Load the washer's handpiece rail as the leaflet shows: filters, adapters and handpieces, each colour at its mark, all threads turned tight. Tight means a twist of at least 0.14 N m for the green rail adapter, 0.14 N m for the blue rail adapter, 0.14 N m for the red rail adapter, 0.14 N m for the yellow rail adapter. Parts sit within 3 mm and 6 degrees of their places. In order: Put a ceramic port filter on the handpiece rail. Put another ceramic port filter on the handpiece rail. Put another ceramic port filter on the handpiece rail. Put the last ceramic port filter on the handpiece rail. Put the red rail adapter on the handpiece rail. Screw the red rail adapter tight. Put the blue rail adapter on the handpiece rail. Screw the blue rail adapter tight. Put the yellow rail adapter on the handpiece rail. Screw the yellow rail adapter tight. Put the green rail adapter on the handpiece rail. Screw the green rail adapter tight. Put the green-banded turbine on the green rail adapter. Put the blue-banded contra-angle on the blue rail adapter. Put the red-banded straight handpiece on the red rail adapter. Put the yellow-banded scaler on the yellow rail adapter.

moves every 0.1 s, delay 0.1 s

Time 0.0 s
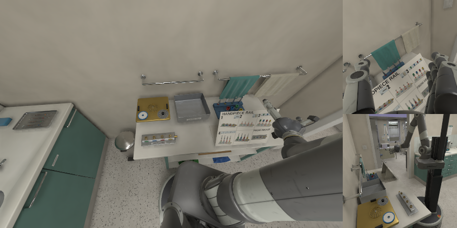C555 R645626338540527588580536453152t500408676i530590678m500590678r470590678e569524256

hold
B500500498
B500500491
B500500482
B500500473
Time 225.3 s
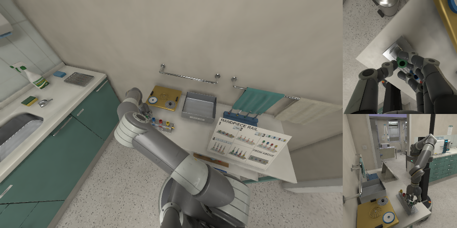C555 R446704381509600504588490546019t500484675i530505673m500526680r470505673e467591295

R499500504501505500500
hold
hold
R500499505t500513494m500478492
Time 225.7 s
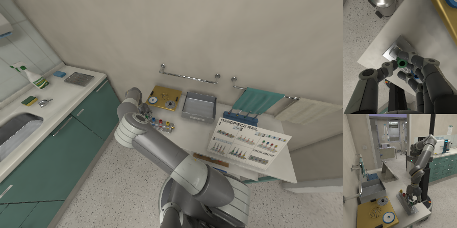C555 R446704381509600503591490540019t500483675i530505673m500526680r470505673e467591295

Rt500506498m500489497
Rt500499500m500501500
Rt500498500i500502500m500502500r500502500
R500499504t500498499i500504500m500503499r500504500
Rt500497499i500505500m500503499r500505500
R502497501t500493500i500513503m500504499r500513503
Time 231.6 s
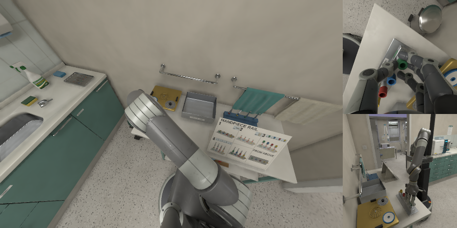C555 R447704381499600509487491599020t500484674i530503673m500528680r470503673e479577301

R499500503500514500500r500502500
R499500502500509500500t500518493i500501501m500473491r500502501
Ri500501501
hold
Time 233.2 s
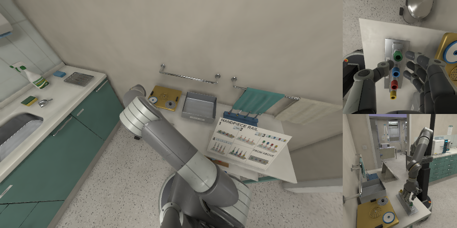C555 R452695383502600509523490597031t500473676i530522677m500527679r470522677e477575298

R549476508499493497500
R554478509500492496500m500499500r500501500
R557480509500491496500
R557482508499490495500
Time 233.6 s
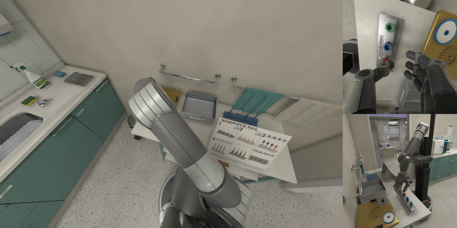C555 R473685387505599510512489599028t500474676i530524678m500525678r470523678e487563299

R558483508500489495500
R558485508500488494500
R558486507500488494500e520487502
R558487507501488494500e520487502
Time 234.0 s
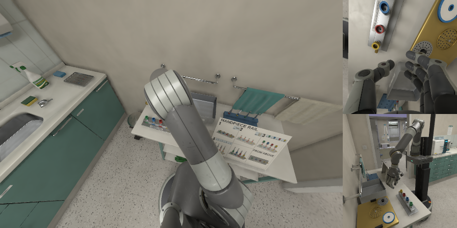C555 R502677391511599512491489599027t500474676i530524678m500524678r470524678e500553301

R559488507501488494500e522487502
R560489506501487494500e524488502
R560491505502487494500e525488502
R559492505502487495500e525488501
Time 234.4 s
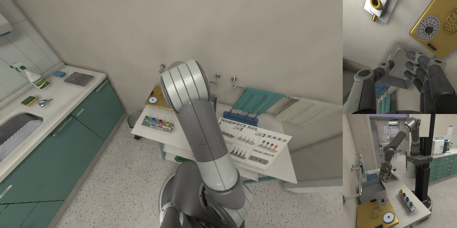C555 R525672393516597516473489596027t500474676i530524678m500524678r470524678e508549302

R559493504502486495500
R560494503503486494500
R560495502503486494500
R560496501503486495500
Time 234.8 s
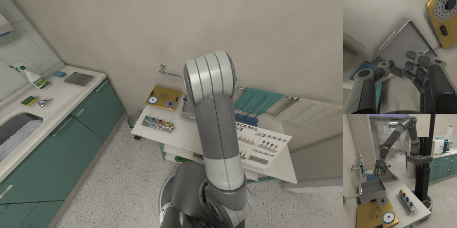C555 R555670396520595524450489586027t500474676i530524678m500524678r470524678e524543303

R561497501504486495500
R559499500504487495500
R556500499504488496500e536496500
R550502498504489497500e536497500
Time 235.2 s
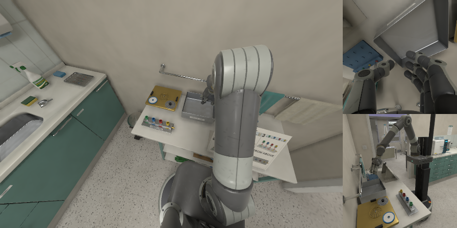C555 R581669396520592533433488573027t500474676i530524678m500524678r470524678e541540303

R546502498503490497500
R543502497503491497500
R540503496503491498500
R538504496503492498500
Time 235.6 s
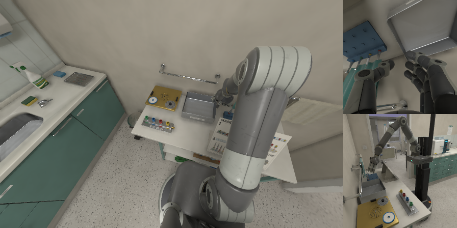C555 R600670395519590540422489562027t500474676i530524678m500524678r470524678e558540302

R538505496503492498500
R537506496503492499500
R537507495503493499500e542507489
R538507494503493499500e542509488
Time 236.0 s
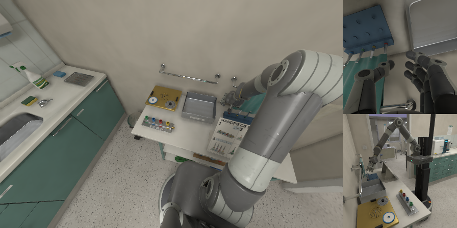C555 R614672394516588545416489553027t500474676i530524678m500524678r470524678e572541300

R537509494503493499500
R539510492504493499500
R540512491504493499500
R543515490503492499500
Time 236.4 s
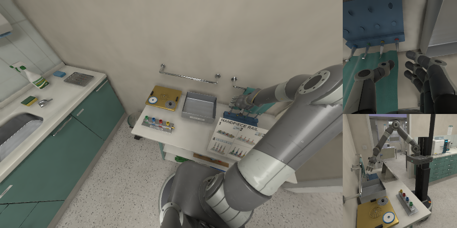C555 R633677390513585551410488542027t500474676i530524678m500524678r470524678e596548291

R546519489503492498500
R547522487503493499500
R544525486503494500500
R539526487503496500500
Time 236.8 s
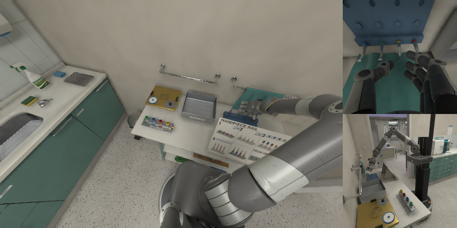C555 R651685386509583555406489532027t500474676i530524678m500524678r470524678e612558284

R531525490
R522522495
R513519500500500499500
R506514502
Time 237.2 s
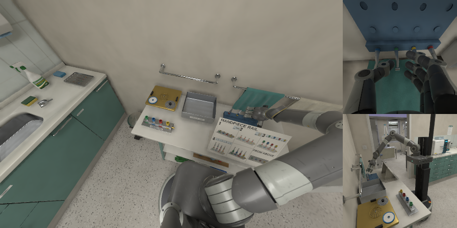C555 R664696383507582556405488529027t500474676i530524678m500524678r470524678e627573278

R502507501
hold
R500499500
hold
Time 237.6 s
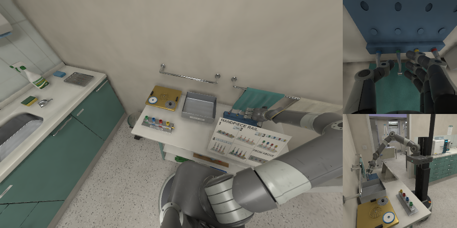C555 R664698383508582556405489529027t500474676i530524678m500524678r470524678e627574279

hold
R502508506t500503500i500497500m500497500r500497500
R505516511i500499500m500498500r500499500
R504519512500499500500t500509497i500495499m500495499r500495499
R504516510t500502500i500499500m500498500r500499500
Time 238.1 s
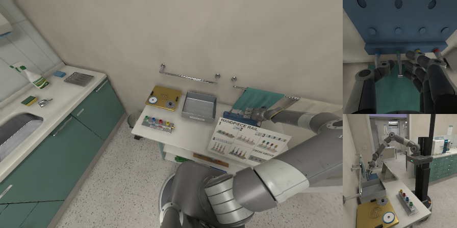C555 R666703386508582556405489529023t500476676i530522678m500522678r470522678e629580282

R502512508t500508498i500496499m500495499r500495499
R501509506t500500501i500500501m500499500r500499500
Rt500497501m500501500r500500501
Rr500502501
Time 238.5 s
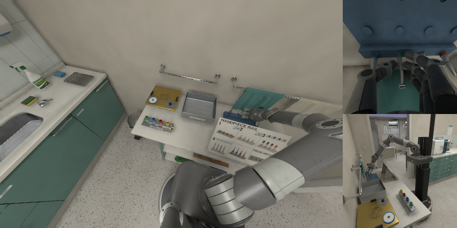C555 R667708389507582556405489529015t500481675i530520678m500519678r470519677e629584284

Rt500497501
R500500500
hold
Rt500505500i500494500m500496500r500494500
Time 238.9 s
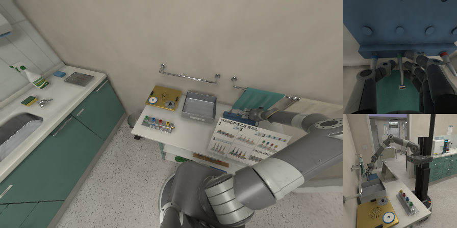C555 R667708389507582556405489529020t500477676i530521678m500521678r470521678e629584284

hold
Rt500505500i500494500m500496500
Rt500505500i500494499m500496500r500494499
Rt500505500i500494500m500496500r500494500
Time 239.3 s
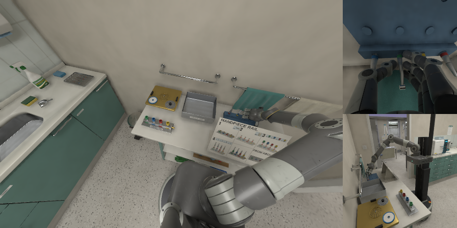C555 R667708389507582557405489529012t500482676i530515678m500517678r470515678e629584284

Rt500502500i500494500m500501500
Rt500499500i500495500m500501500r500495500
Ri500494500r500494500
Ri500494500
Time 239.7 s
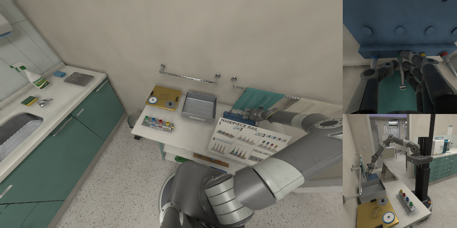C555 R667708389508582557405489529011t500483676i530508678m500518678r470509678e629584284

Rr500495500
Rt500505499i500499499m500497499r500499499
Rt500510497i500498498m500494498r500497498
Rt500513495i500496497m500492498r500496497
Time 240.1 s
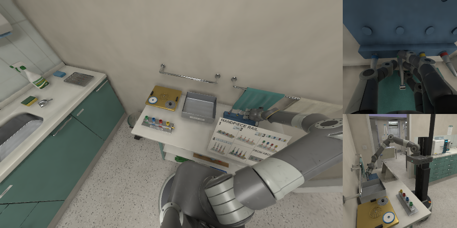C555 R667708389507582557405489529010t500484676i530503678m500517678r470504678e629584284

hold
Rt500510496
Rm500491497
hold
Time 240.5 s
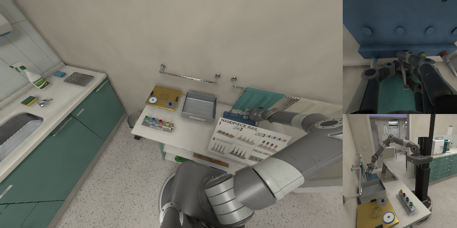C555 R667708389507582557405489529007t500488675i530500675m500519679r470501675e629584284

hold
R500489500
R499476500e493482498
R496465496e489472495
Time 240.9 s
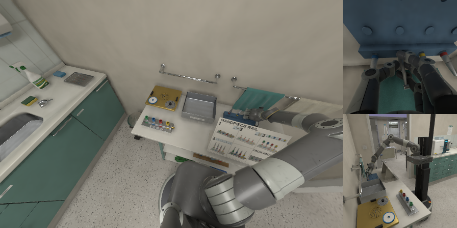C555 R667705389508582557405489529007t500489674i530500675m500519679r470501675e628580284

R492459493e486466490
R488452490e483460486
R481449489500500501500e478457484
R474448490
